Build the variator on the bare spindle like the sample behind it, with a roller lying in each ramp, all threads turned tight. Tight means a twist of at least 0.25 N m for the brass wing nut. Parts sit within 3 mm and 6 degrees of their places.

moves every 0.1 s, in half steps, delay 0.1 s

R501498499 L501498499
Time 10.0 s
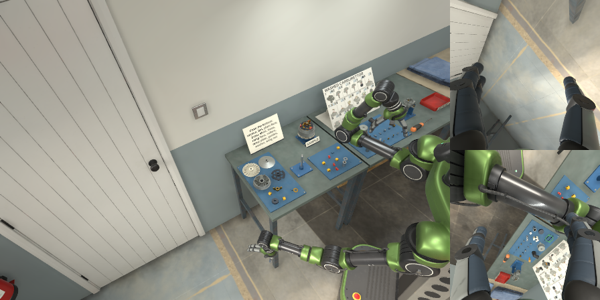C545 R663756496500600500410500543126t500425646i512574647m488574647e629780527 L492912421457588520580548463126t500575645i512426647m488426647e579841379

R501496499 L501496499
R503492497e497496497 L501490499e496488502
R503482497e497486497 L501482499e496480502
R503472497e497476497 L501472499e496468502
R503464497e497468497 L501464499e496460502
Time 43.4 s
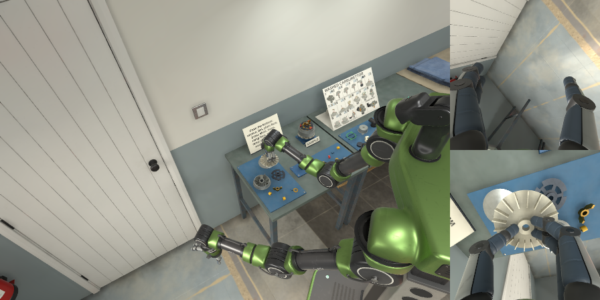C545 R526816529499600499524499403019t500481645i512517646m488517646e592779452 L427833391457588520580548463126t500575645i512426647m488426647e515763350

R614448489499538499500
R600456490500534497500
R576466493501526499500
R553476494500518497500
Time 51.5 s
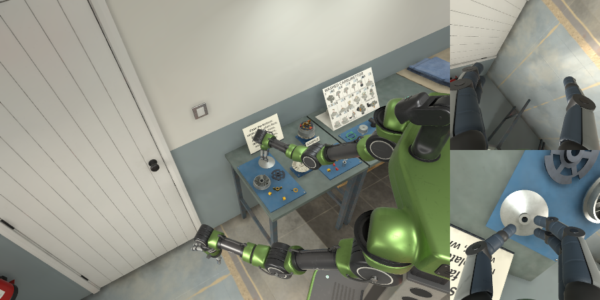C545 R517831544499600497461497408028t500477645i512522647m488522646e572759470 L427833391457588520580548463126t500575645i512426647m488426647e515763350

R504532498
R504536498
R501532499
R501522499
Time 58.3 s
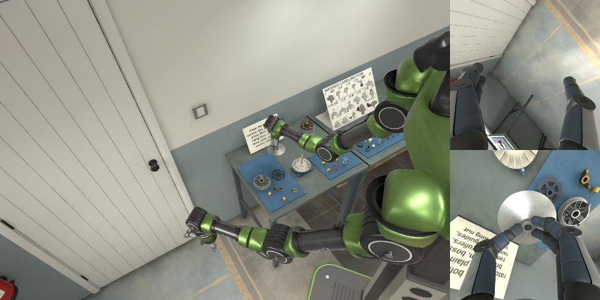C545 R538803537498600497462496408014t500487645i512519646m488517647e590741457 L427798391457588520580548463126t500575645i512426647m488426647e516728350

R590490462
R565494472
R543496482
R522496490
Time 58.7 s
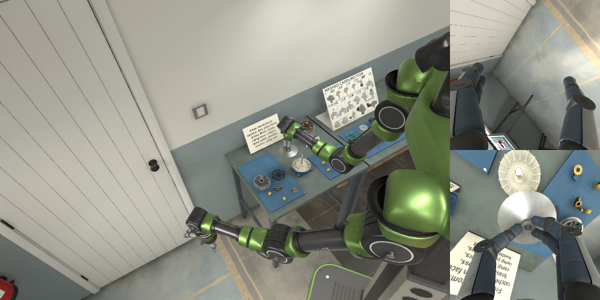C545 R551802531498600497462496408014t500487645i512519646m488517647e600747449 L427798391457588520580548463126t500575645i512426647m488426647e515728350

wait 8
R501498499
hold
hold
R501496499
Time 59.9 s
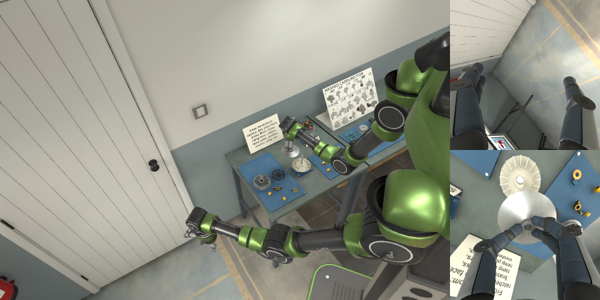C545 R552802531499600496461496408014t500487645i512519646m488517647e600747449 L427798391457588520580548463126t500575645i512426647m488426647e515728350

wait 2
R517498493
R532500488501500501500
R556500480
R569502473
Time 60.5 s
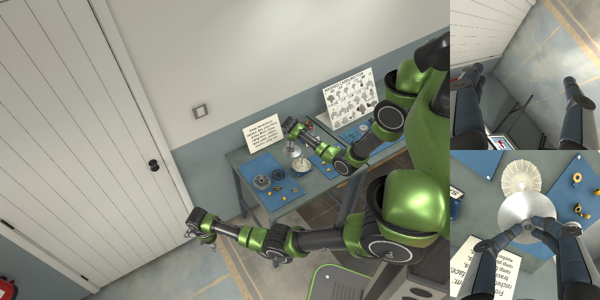C545 R557803530498600497462496408014t500487645i512519646m488517647e603749446 L427799391457588520580548463126t500575645i512426647m488426647e515728350

R571502475501500501500
R561504477
R542510486
R524518492
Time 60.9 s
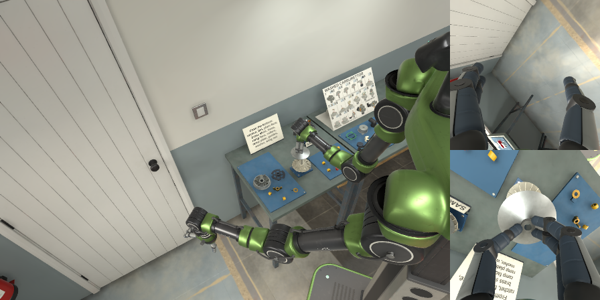C545 R568804526497600498462497408014t500487645i512519646m488517647e610751439 L428798391457588520580548463126t500575645i512426647m488426647e515728350

R510520495
R503518497
R501512499
R503508497
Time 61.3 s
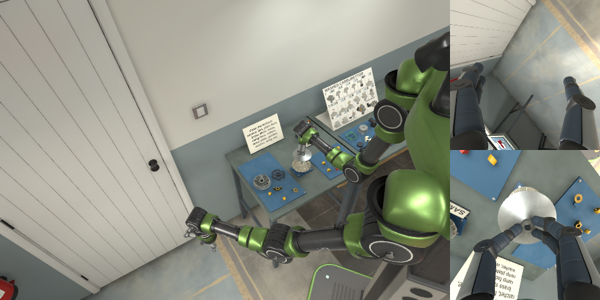C545 R569808526498600497462497408014t500487645i512519646m488517647e611752438 L427798391457588520580548463126t500575645i512426647m488426647e515728350

R503504497 L503498497
hold
hold
hold
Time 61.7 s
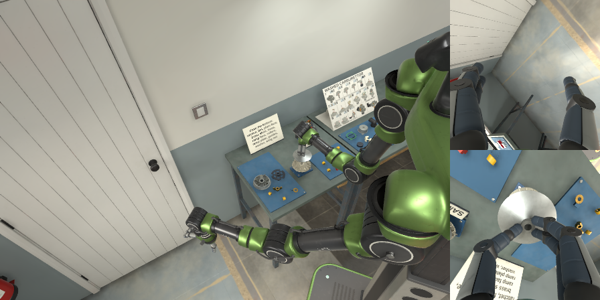C545 R569809526498600497462497408014t500487645i512519646m488517647e611752438 L427798391457588520580548463126t500575645i512426647m488426647e515728350

hold
R501512499
R501528499
R501550499
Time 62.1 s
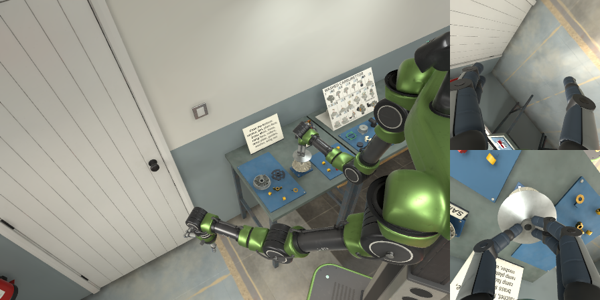C545 R569811526498600497462497408014t500487645i512519646m488517647e611752438 L427798391457588520580548463126t500575645i512426647m488426647e515728350

R501562499
R501568499
R501566499
R501552499501500501500
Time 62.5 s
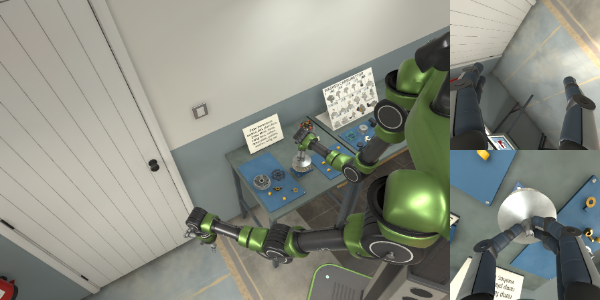C545 R569823526498600497462497408014t500487645i512519646m488517647e610751439 L427798391457588520580548463126t500575645i512426647m488426647e515728350

R501534499
R501516499
hold
hold
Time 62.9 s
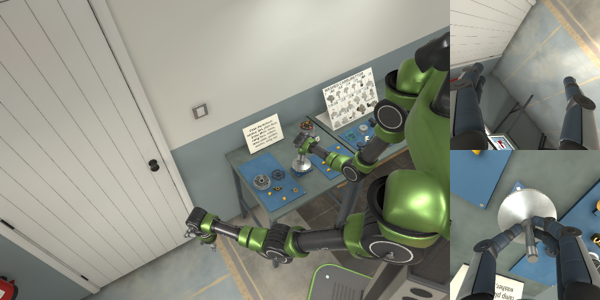C545 R569828526497600498462497408014t500487645i512519646m488517647e609751440 L427798391457588520580548463126t500575645i512426647m488426647e515728350

hold
R501500499t500510497i500490497m500490497
Rt500492504i500505503m500506503
Rt500471506i500530505m500526506
Rt500448503i500547502m500548502
Rt500450499i500547498m500550497
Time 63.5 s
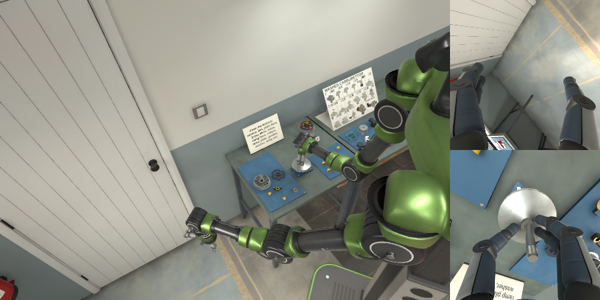C545 R569828526497600498462497408059t500464651i512541652m488538652e609751440 L427798391457588520580548463126t500575645i512426647m488426647e515728350

R501500499t500464495
Rt500480494i500516495m500518495
Rt500490497i500507498m500507498
hold
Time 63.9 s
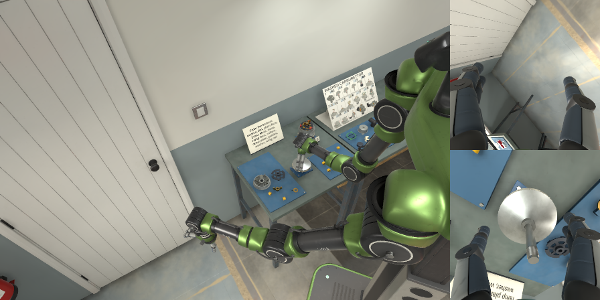C545 R569828526497600498462497408126t500427646i512572647m488573647e609751440 L427798391457588520580548463126t500575645i512426647m488426647e515728350

R501490499t500508500i500492500m500491500
R501476499t500512500i500488500m500488500
R501456499m500489500
R501438499t500510499i500490499m500490499
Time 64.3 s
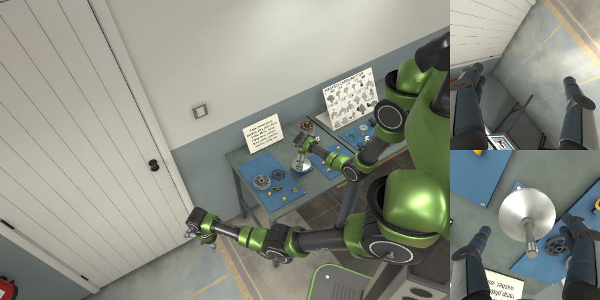C545 R569824526497600498462497408110t500436646i512563647m488563647e610751439 L427798391457588520580548463126t500575645i512426647m488426647e515728350

R501426499t500510499i500490499m500489499
R501420496t500511500i500489500m500489500
R498426487499506501500t500512500i500488500m500488500
R494438473500514503500t500512497i500487497m500487496
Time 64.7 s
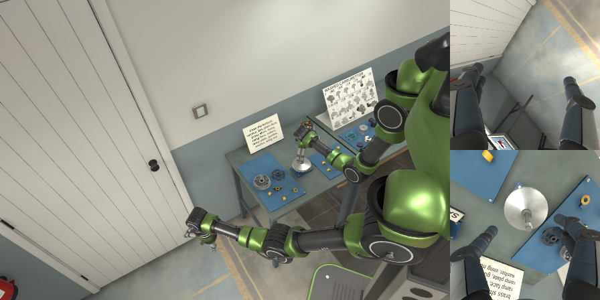C545 R569811525497600498461497408086t500448646i512551647m488551647e611752437 L427798391457588520580548463126t500575645i512426647m488426647e515728350

R484462451502526507500t500512494i500488494m500488493
R475488426505538512500t500513487i500487487m500487486
R468516407505548515500t500513486i500488486m500488487
R464538396507554517500t500511490i500489490m500489491
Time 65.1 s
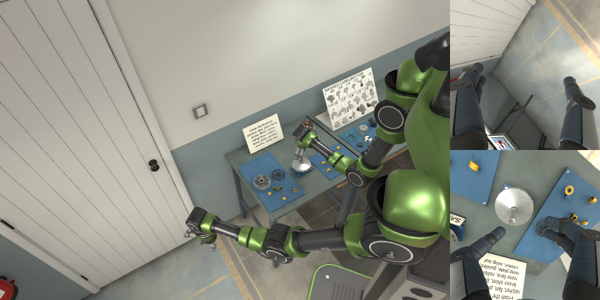C545 R564808514490600502443496418052t500464635i512534635m488533635e614753431 L427798391457588520580548463126t500575645i512426647m488426647e515728350

R463556394509556516500t500511495i500490495m500491496
R463568397511554515500t500502499i500500499m500500499
R468576404509552514500t500504499i500497499m500497499
R468580413511548512500t500504498i500497499m500496499
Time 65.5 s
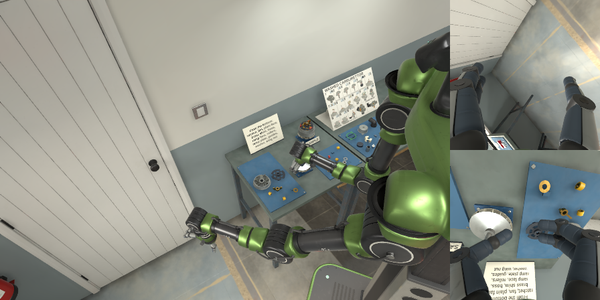C545 R557819496484598513419494442039t500472630i512528631m488528631e619754424 L427798391457588520580548463126t500575645i512426647m488426647e515728350

R475580426508540509500t500510496i500492498m500492498
R480572444507530507500t500502500i500499500m500499500
R488558462503520505500t500504499i500497499m500497499
R493542478502512504500t500496502i500501501m500502501
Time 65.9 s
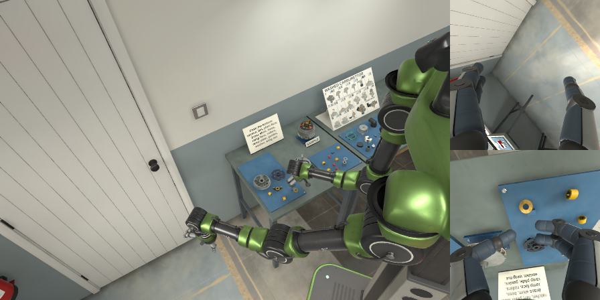C545 R553832485483596521409493459028t500478628i512523630m488523630e618754424 L427798391457588520580548463126t500575645i512426647m488426647e515728350

R498526490500506503500
hold
hold
hold
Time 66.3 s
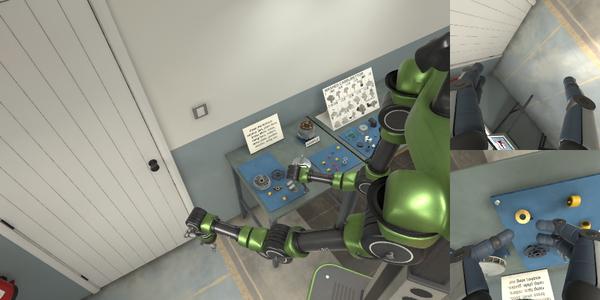C545 R553836484482596522408492462032t500475629i512524630m488524630e618753424 L427798391457588520580548463126t500575645i512426647m488426647e515728350

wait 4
R501510499506492500500
R501522499510484498500
R503534497510484498500
R501538499508488500500
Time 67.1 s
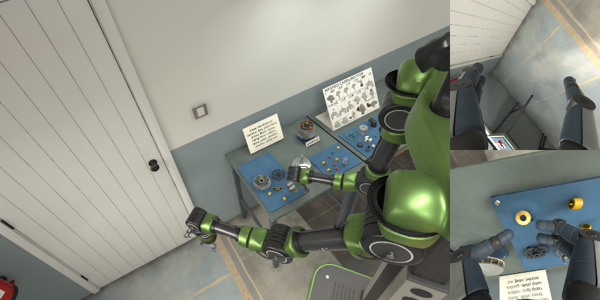C545 R553838484482595524410494456032t500475629i512524630m488524630e618753424 L427798391457588520580548463126t500575645i512426647m488426647e515728350

R501536499504492501500
R501530499
R503518500
hold
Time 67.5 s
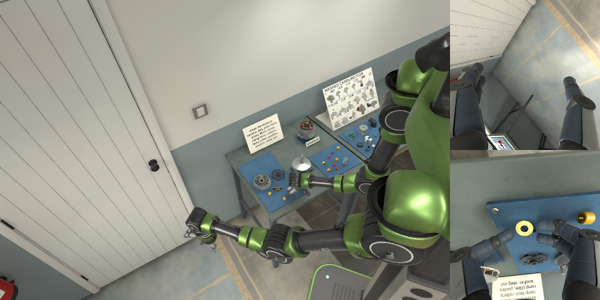C545 R553845484481595525412495452032t500475629i512524630m488524630e617753424 L427798391457588520580548463126t500575645i512426647m488426647e515728350

hold
hold
Rt500504500i500495500m500495500
hold
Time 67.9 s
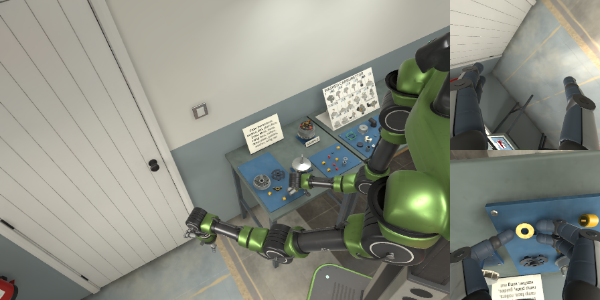C545 R553845484481595525412495452031t500475629i512523630m488523631e617753424 L427798391457588520580548463126t500575645i512426647m488426647e515728350

Rt500504500
Rt500504500i500496500m500495500
Rt500504501i500496501m500495501
Rt500504501i500496501
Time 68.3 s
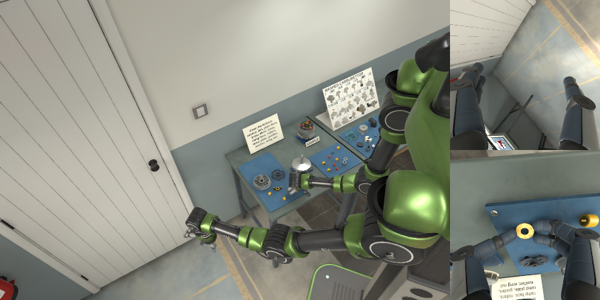C545 R553845484480595525412495452020t500481629i512518630m488517630e617753424 L427798391457588520580548463126t500575645i512426647m488426647e515728350

Rt500504500i500496500m500495500
Rt500505500i500495500m500495500
Rt500505500i500495500m500499500
Rt500501500i500500501
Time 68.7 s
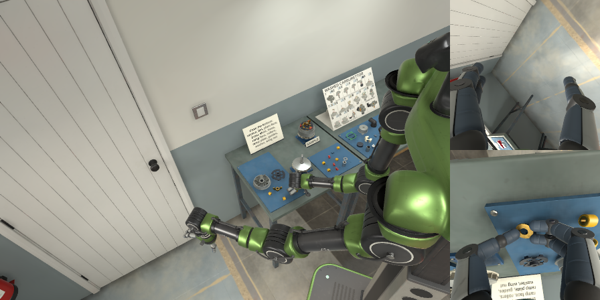C545 R553845484480595525412495452013t500484630i512514630m488514631e617753424 L427798391457588520580548463126t500575645i512426647m488426647e515728350

Rt500502498i500500499m500498499
Rt500503497i500499499m500497498
hold
Rt500504498i500498499m500496499
Ri500498500m500497500
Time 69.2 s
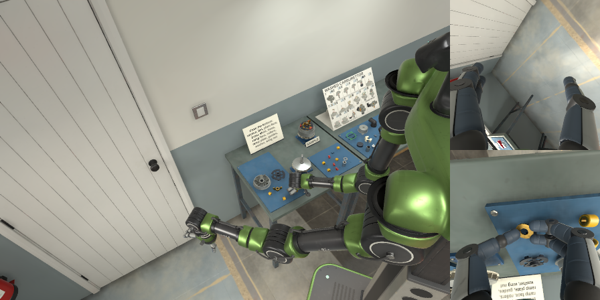C545 R553845484480595525412495452013t500484629i512514630m488514630e617753424 L427798391457588520580548463126t500575645i512426647m488426647e515728350

hold
hold
R501488499
R501476501
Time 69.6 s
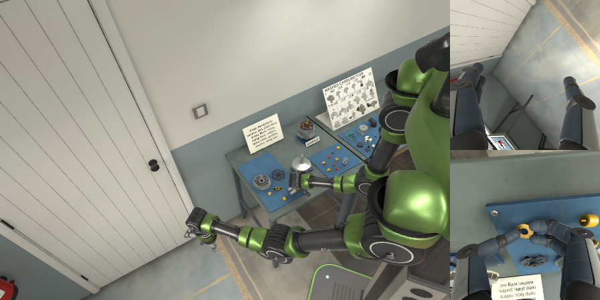C545 R553845484481595525412495452013t500484629i512514630m488514631e617753424 L427798391457588520580548463126t500575645i512426647m488426647e515728350

R502460510500500497500
R507448522497500495500t500503499m500498499
R511432548492500488500
R517420571488500484500
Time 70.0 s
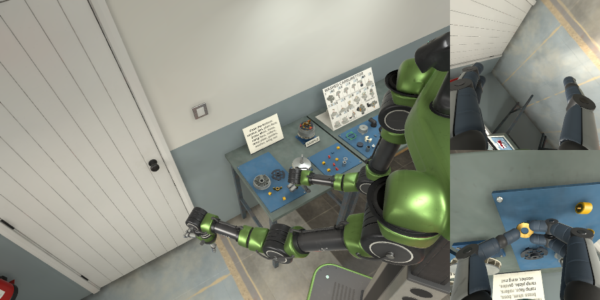C545 R554836488484596523412497452013t500484630i512514631m488514631e618753424 L427798391457588520580548463126t500575645i512426647m488426647e515728350

R519414592486500480500
R521414602486500477500m500497498
R523418606487500475500t500504498
R523422604486500477500
